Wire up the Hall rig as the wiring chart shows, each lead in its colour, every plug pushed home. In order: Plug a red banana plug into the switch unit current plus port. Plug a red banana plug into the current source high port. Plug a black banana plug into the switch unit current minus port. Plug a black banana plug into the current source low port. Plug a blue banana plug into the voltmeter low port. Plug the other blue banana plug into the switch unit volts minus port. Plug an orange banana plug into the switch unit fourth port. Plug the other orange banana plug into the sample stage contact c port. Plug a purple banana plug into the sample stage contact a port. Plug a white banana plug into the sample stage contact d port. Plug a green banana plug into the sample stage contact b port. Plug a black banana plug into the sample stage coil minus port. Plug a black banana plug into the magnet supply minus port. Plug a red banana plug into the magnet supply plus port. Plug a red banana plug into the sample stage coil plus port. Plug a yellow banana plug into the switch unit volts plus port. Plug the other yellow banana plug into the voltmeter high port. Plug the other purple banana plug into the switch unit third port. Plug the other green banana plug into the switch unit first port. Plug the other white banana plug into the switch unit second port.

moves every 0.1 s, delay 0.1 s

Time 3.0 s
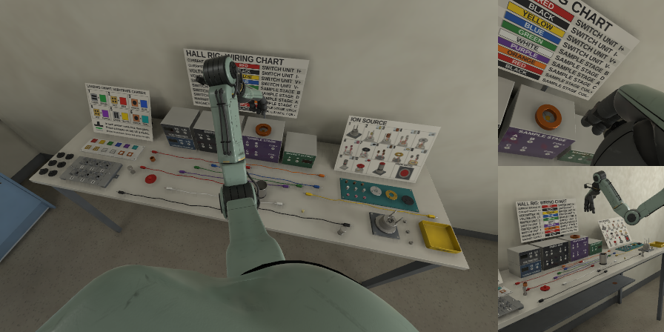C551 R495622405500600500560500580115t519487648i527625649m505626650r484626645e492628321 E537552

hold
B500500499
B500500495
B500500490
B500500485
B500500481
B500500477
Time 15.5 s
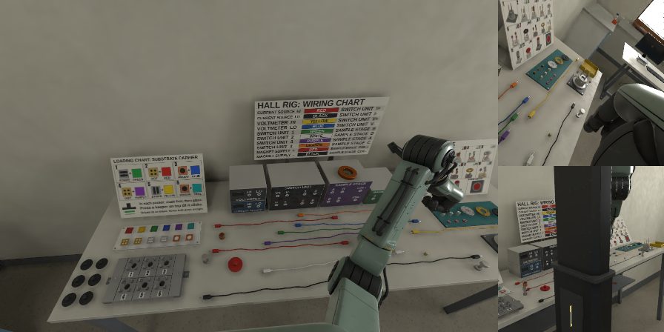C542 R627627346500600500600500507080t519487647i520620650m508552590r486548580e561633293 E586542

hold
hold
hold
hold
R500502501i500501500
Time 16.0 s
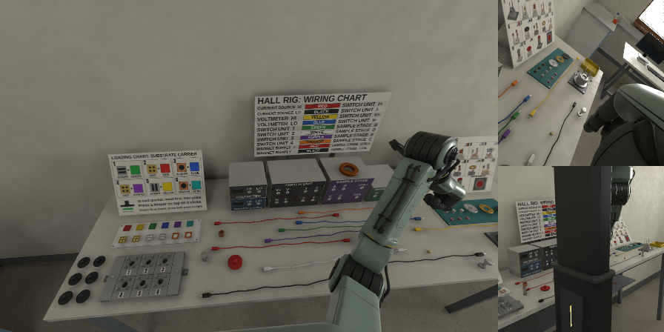C542 R627625346500600500600500507080t519487647i520620650m508552590r486548580e562631294 E586542

R498509505498496500500t500503501i500498500
R495517510496492499500t500507501i500494500
R492524515495488499500t500510501i500491500
R490529519494485498500t500510500i500491499
R489531520494484498500t500510500i500491500
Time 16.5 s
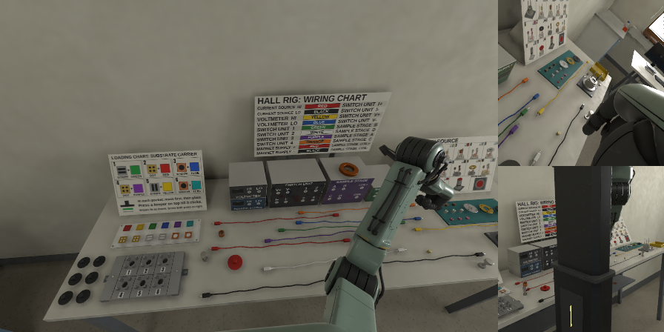C542 R625631350501600495598500518069t520494649i520613650m508552590r486548580e559634293 E586542

R489530519494484497500t500510500i500491500
R489529518494483497500t500511500i500490500
R490528518494483496500t500511500i500489500
R490527518495483496500t500511500i500489500
R489526518495484496500t500510500i500489500
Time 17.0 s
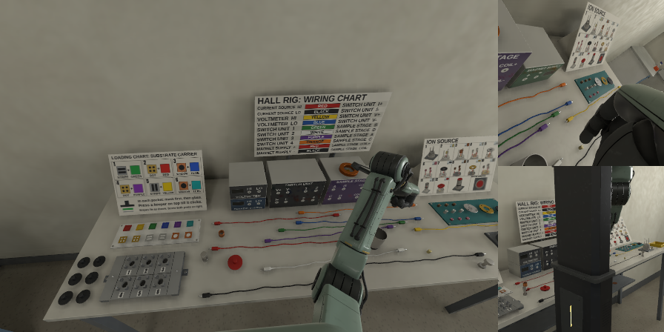C542 R620648360510598483588499548044t520511649i520597650m508552590r486548580e551640292 E586542

R489525517495484495500t500510500i500490500
R490524517496483495500t500510500i500489500
R490523516496483495500t500510500i501490500
R490522517496483494500t500510500i500495500
R490521517496484494500t500502499i500496499
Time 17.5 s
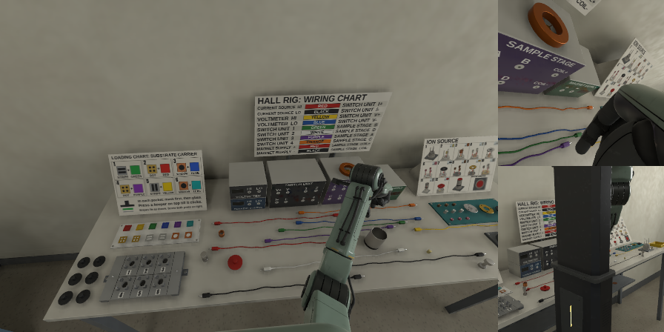C542 R615661369524595479568499573020t520527649i520580650m508552590r486548580e545644290 E586542

R490521515497484494500t501513497i502484496m500500497r500501498
R489520515498483494500t500501500i500499500m500501500r500501500
R489519515498483493500t499501501m500500501
R490517516498484493500t500504500i500499500m500500501r500499500
R490517516498484493500t502518494i503483494m500500496r500500496
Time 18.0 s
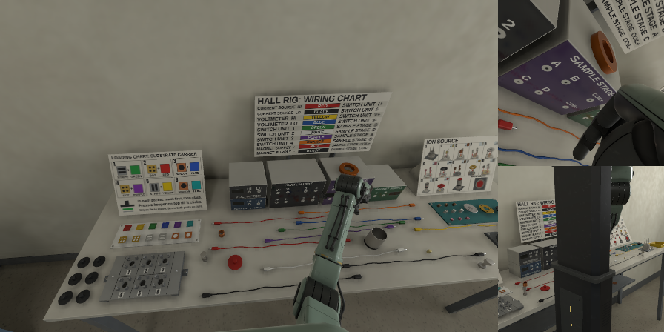C542 R610672378542589483542498591009t520535648i521574649m508553589r486549579e540648287 E586542

R489516516499483493500t500499500i500503500m501500500r500499500
R489515516500483493500t499493502i498510503m500500502r500500502
R490514516500484493500m500500502
R490516515500484493500
R490520515500485494500i500501500
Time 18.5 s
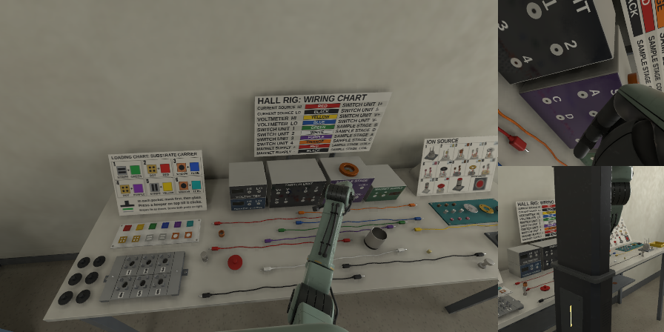C542 R605681388557582495512497599009t519536648i521576650m508553590r486548580e537651284 E586542

R491523514501487495500
R494525509501491496500
R497524504501495498500
R499515501
hold
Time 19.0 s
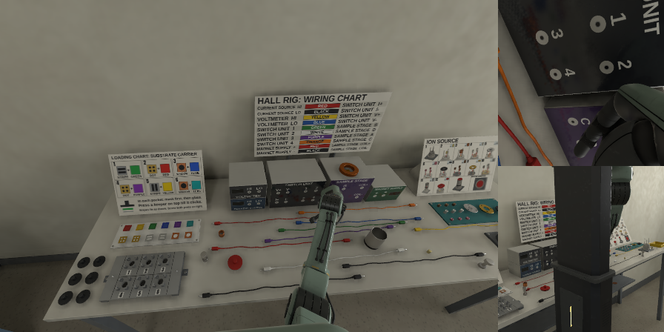C542 R601693395564576508492497600010t519535649i521577650m508553589r486548580e535653282 E586542

hold
hold
R502507499t500502500i500498500
R503515499t501508498i501493498m500500498r500500498
R502521499t500502500i500498500m499500500r501500500
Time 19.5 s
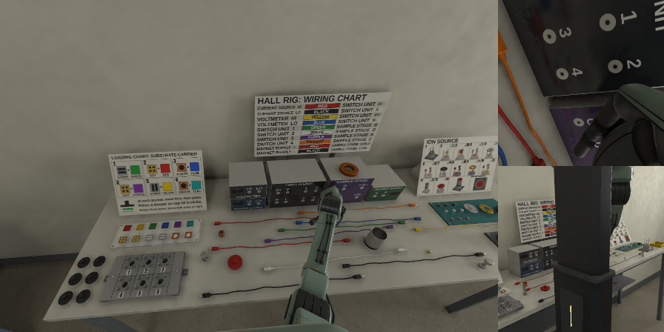C542 R602695395564577508491496600009t519536649i521576650m508553589r486548580e535653282 E586542

R502521499i500501500m500500501
R501518499r500500501
R500513499
R500510500t500499500
R500507500
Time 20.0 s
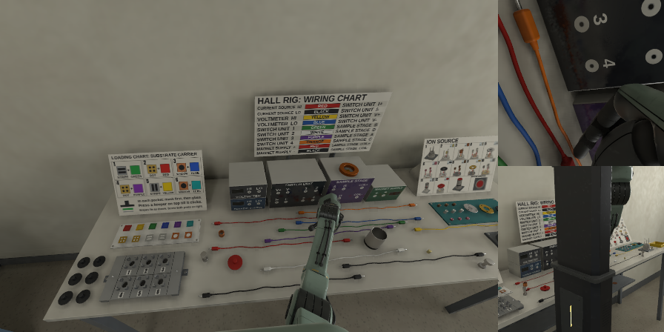C542 R602705394564577508491496600006t520538649i521574650m508553590r487548580e536653282 E586542

R500505499
hold
Ri500502501
hold
Rt502501501i500501501
Rt501504500i500497500
Rt501505500i500496500
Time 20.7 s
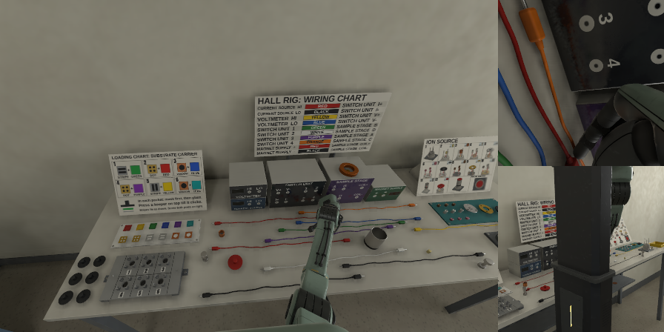C542 R603706395564576509491496600006t518538649i521574650m508553590r487548580e536653282 E586542

Rt501506500i500495500
Rt501505500i501494500
Rt501500500i501496500
Rt502508498i502491498m500500499r500500499
Rt502515495i503484494m500499496r500500496
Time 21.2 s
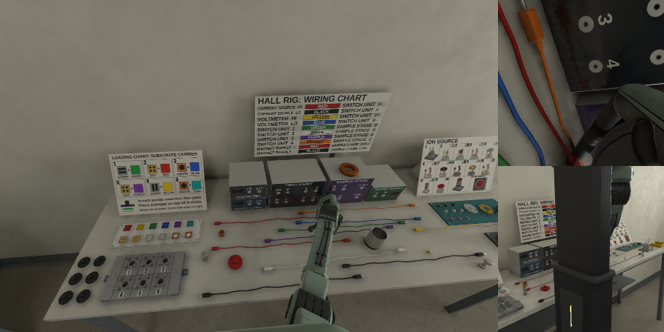C542 R603706395564576509491495599001t518542649i521571651m508553590r487548580e536653282 E586542

R501504498t503521493i504479492
R499498497m500500496r500500496
R496489495499499500500m500500496r500500497
R491474495499495500500m500500496r500500497
R487462494499491500500t503517494i502482493m500500496r500501497
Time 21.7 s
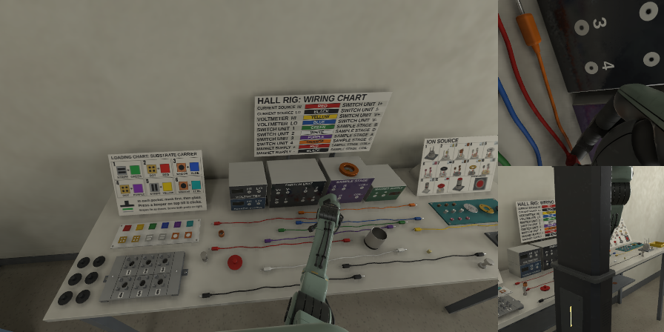C542 R601703393564576510489496599000t519544648i523570651m508552583r487549574e535654280 E586542

R483459492500487500500t503518494i502480493m500500496r500501497
R480461492500483500500m500500496r500501497
R478466492499481501500m500500497r500501497
R477470491499481501500m500501497r500501497
R474474490500481501500
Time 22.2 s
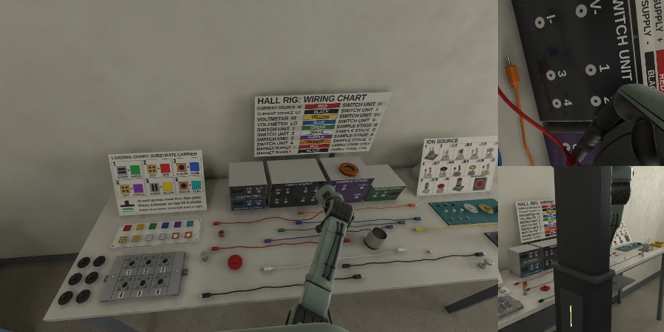C542 R590682390558576528461496592000t518544649i522570651m508552577r487550569e534658274 E586542

R472476488500481500500m500501499r500501499
R470478487499481500500
R467481486499481501500
R466483485499481501500
R465484485500481501500
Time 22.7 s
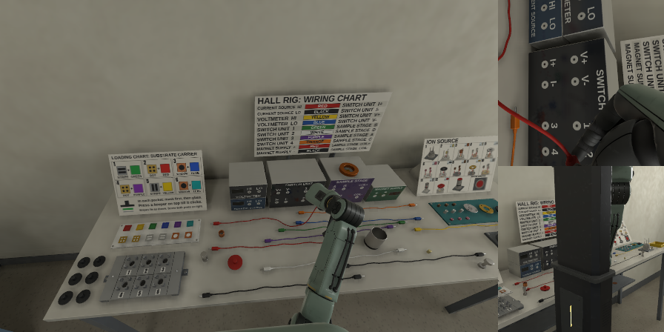C542 R573670384545576546431497573000t518544649i522570651m508554576r487551568e533660270 E586542

R464486485500481501500
R464489485499481501500
R465491487499481501500
R465493489499481501500
R467498491499480500500
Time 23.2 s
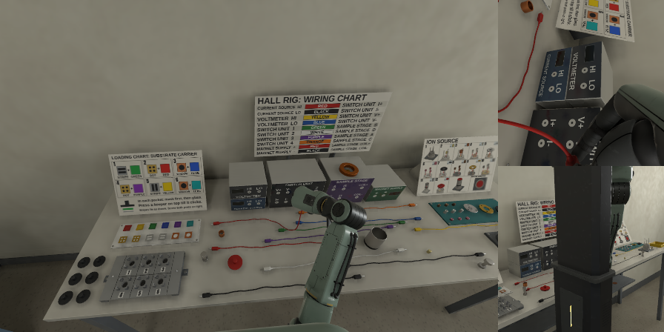C542 R553663377526576559410497544000t518544649i522570651m508554576r487551568e532661268 E586542

R469502494500480500500
R473509499500481501500
R478517505499481501500
R485529512499482501500
R490539518499484501500
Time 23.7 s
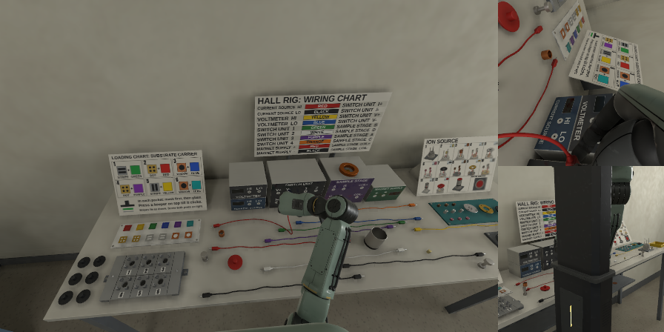C542 R537669377504576565401497510000t518544649i522570651m508554576r487551568e531660271 E586542

R495545522500487500500
R498547522500491500500
R498541523500495500500
R498532523
R498520520
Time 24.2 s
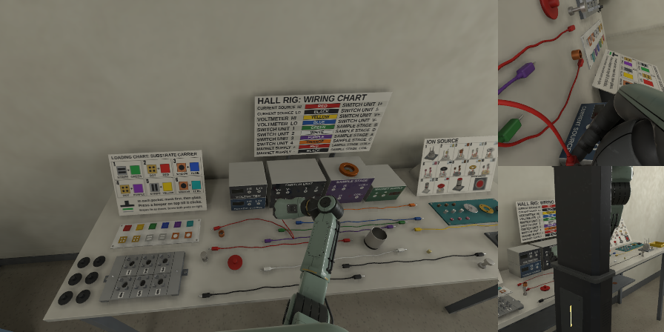C542 R534692389491577564400496491000t518544649i522570651m508554576r487551568e534655280 E586542

R499510515
R500503508
Rt502519493i503480492
Rt502516495i503483494
R500499500t502510497i502488496m500501499
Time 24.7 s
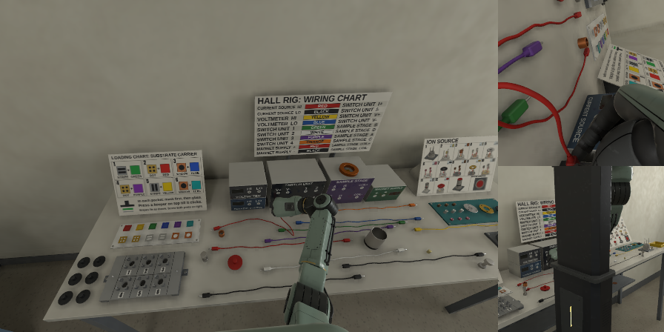C542 R534696394492577564400496492000t518544649i522570651m508554576r487551568e535651285 E586542

Rt502509498i501490497
hold
Rt502510497
hold
hold
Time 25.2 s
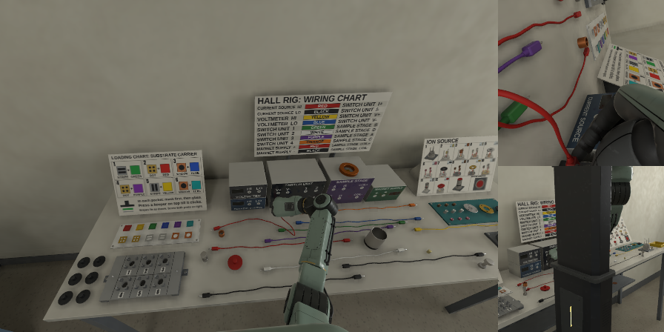C542 R534696394492577564400497492000t517543649i521570651m508555575r487551568e535651285 E586542

hold
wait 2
R501500501
R503500502
R504499502
R503500502
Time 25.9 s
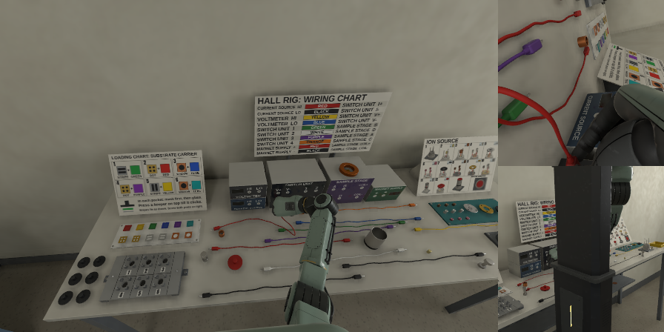C542 R535696395492577564400497492000t517543649i521570651m508555575r487551568e535651286 E586542

R501500503
R500500505
R499499506
R499499505
R500500502
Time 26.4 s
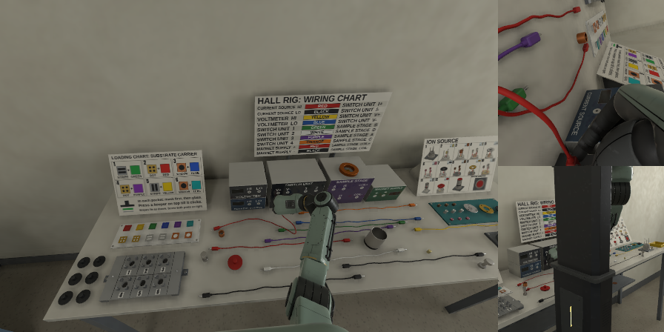C542 R535696397492577564400496492000t517543649i521570651m508555575r487551568e536649288 E586542

hold
Rt502512497i502488496m500500501
Rt502510497i502490497
Rt502512496i502488496m500499501
R498500500502504500500t503518494i503483494
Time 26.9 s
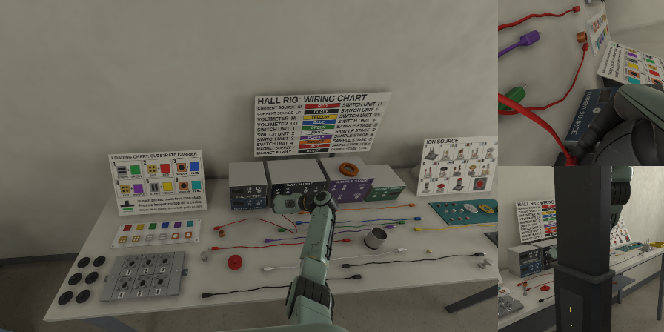C542 R535696397492577564400497492000t517543649i522570651m508554576r487551568e536649288 E586542

R497501500503508500500t503519494i503481493
R497501502502507500500t503521493i503479492
R498500504t503519494i502481493
R500501506t503521493i502479492
R501501508t504525491i503475490
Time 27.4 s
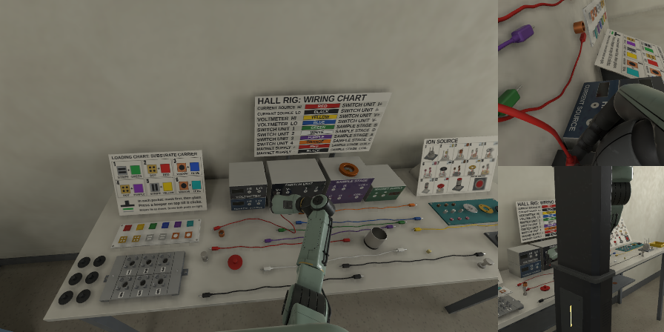C542 R534696399498575566400497500000t517544649i523570651m508554576r487551568e534652285 E586542

R501500507t505528488i505471487
R501500508t505532486i506468485
R501501508t506535484i507465482
R502501509t506538482i508461480
R502500508
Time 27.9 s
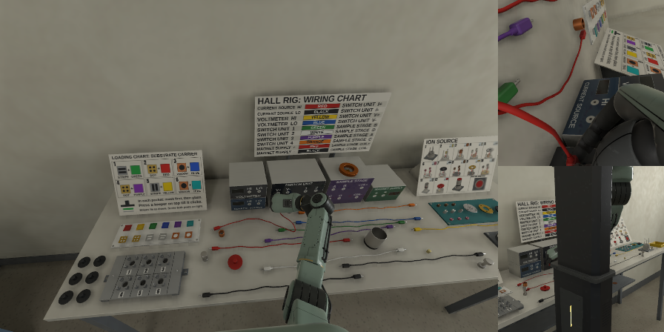C542 R534697401497575566400496500000t517545648i522569651m508554576r487551568e534651287 E586542

R502500508
hold
hold
R501500504500500500500t505529488i505470487
R500500501t501510497i501489497
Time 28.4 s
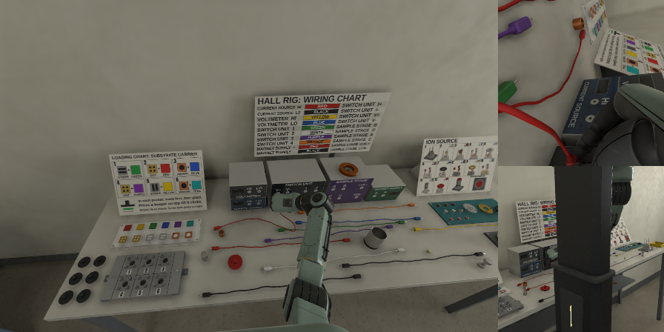C542 R534696401497575566400496500000t518545648i522569651m508554576r487551568e535650288 E586542

R500500501t500499500i500500499
R500498500i500500499
R501488496i500500499
R500477491500501500500t500500499i500499500
R497469485498504500500t500497500i500502500m500500501r500500501
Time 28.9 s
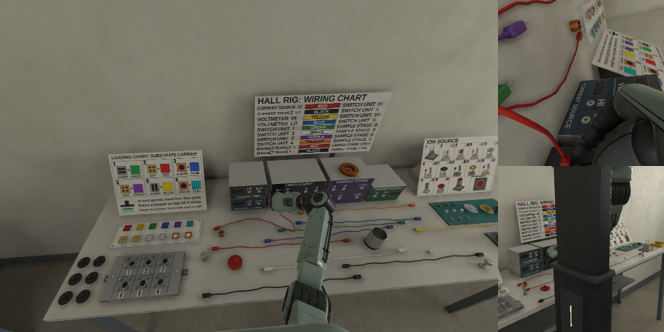C542 R534693399497575566400496500000t518543648i522571650m508554576r487551568e534651286 E586542

R493467482496507500500t501493500i499506500m500499506r500498506
R488474484495511500500t501493501i499506500m500499505r500499506
R484484488494514501500t501495500m500499509r500499507
R482491492493516502500r500499506
R482494494492516502500t501499500m499500506r500499505
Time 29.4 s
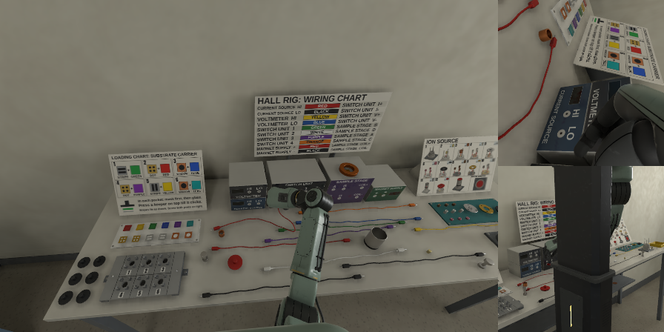C542 R529680391509581559402496520010t519536649i521577650m508552585r487550575e529657279 E586542

R483497495492516502500r500499503
R483498495493516502500
R483499496494517503500
R484500497494517504500m500500501
R484500497494516504500
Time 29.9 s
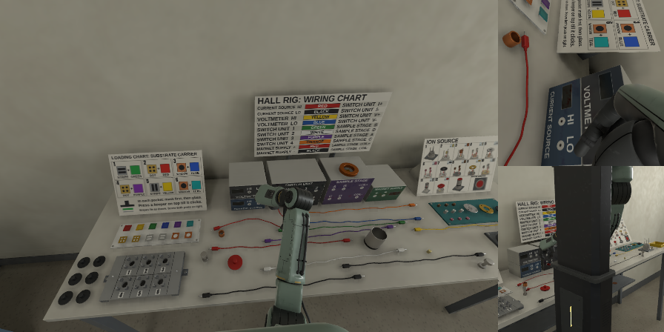C542 R520679388521588542414497550011t519535649i521578650m508552589r487548579e521660275 E586542

R485500498494516504500
R485500498494516504500
R486501498494517505500
R486501497495517505500
R486500497496516505500
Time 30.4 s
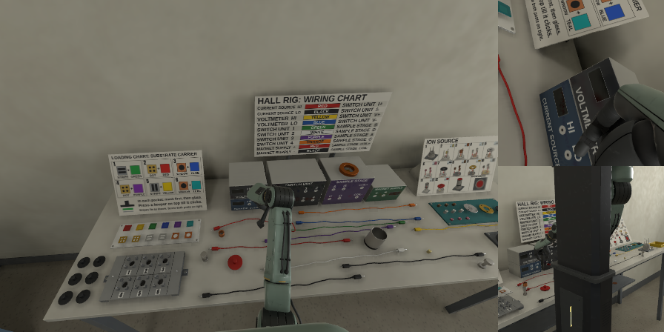C542 R512679386523594524434498575011t519535649i521578650m508552590r487548579e516660275 E586542

R486500497496516506500
R487501497496516507500
R488501497496517507500
R487500497497517506500
R487500498497516506500
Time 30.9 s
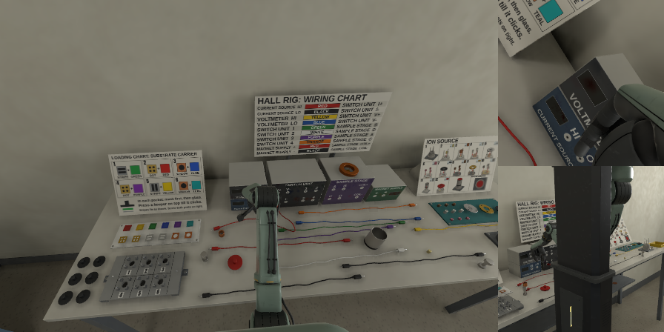C542 R504680383516598509464498593011t519535649i521578650m508552590r487548579e511660274 E586542

R487501497498516507500
R488500497498517507500
R488500496498517507500
R488500496499516508500
R488501496500516508500
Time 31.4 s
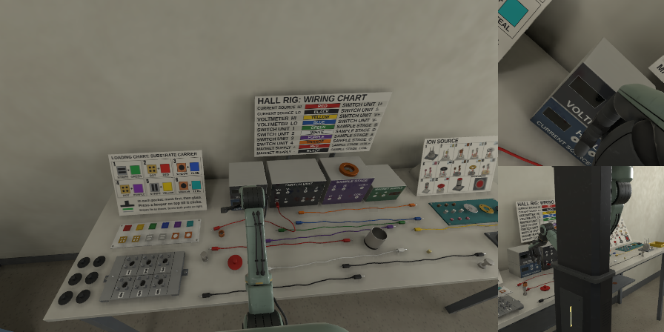C542 R497680381505600502493499600011t519535649i521578650m508552590r487548579e508661274 E586542

R488501496500516507500
R487501496501517507500
R487501496501517507500
R488501496501516507500
R488500495502516507500
